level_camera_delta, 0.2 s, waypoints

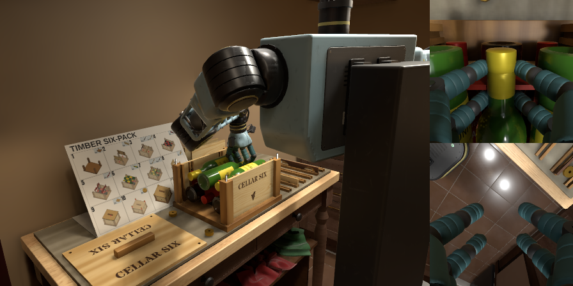R 441 290 1145, 0 100 0, 7 0 100, 32, tips 18 -24 131, 19 24 131, -19 24 131, -19 -24 131. L 88 395 1098, 10 99 11, 71 0 -70, 20, tips 19 18 130, 19 -19 130, -19 -18 131, -19 18 131. Base. Camera 533, -1 27 96, 100 3 0

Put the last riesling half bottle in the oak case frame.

R500500500500500500501t500500500i500500500m500500500r500500500 L501501500500500500485t500483494i500529486m500530484r500470484 B500500500
